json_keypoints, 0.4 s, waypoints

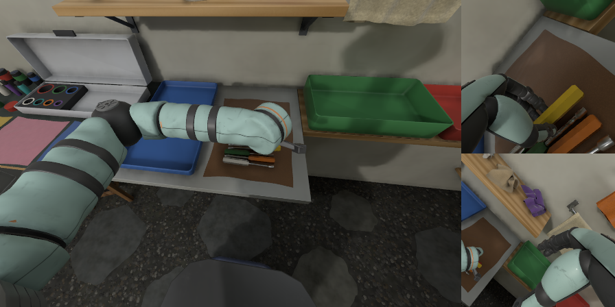R 330 -96 544, 0 0 -100, 100 0 0, 81, tips 13 -10 103, 18 89 104, 3 90 105. L 513 -20 49, -2 0 -100, -100 -4 2, 13, tips 14 -26 104, 19 -51 105, 3 -52 105. Base. Head 9 41. Camera 212 12 454, 54 11 -83, 14 -99 -4
{"right": {"points": [330.0, -96.0, 664.4, 279.3, -96.0, 544.6, 379.9, -96.0, 544.3], "thumb": [12.6, -10.4, 103.3], "index": [17.8, 89.0, 104.3], "middle": [3.4, 89.6, 105.3]}, "left": {"points": [515.1, -20.0, 168.9, 496.1, -20.9, 49.3, 528.9, -19.7, 48.6], "thumb": [14.0, -25.7, 104.5], "index": [19.4, -50.7, 105.4], "middle": [3.1, -51.6, 104.7]}, "base": [0.0, 0.0, 0.000], "head": [0.149, 0.719]}

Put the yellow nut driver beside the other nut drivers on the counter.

{"right": {"points": [329.9, -96.2, 664.5, 279.3, -96.3, 544.6, 379.9, -96.2, 544.4]}, "left": {"points": [515.1, -19.8, 156.9, 502.5, -20.7, 37.2, 522.5, -20.0, 36.7], "thumb": [17.1, -54.7, 91.5], "index": [16.5, -30.2, 95.9], "middle": [3.7, -43.9, 101.2]}, "base": [0.4, 0.0, 0.000], "head": [0.147, 0.720]}
